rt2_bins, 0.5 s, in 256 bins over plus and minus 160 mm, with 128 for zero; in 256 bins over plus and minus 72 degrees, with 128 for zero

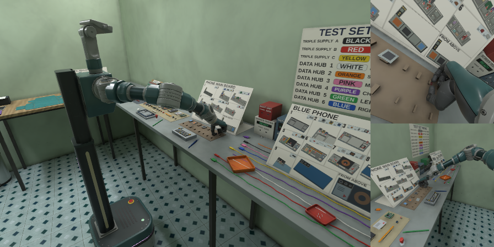R 603 -360 -2, 4 4 -100, 100 0 4, 3, tips 17 34 105, 18 60 107, 7 43 74, -10 41 66, -22 39 59. Base. Camera -191 -1189 565, 51 76 -39, 82 -58 -5

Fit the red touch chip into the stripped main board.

0 128 128 128 128 128 128 255 128 128 128 128 122 128 128 128 128 128 128 128 128 128 128 128 128 128
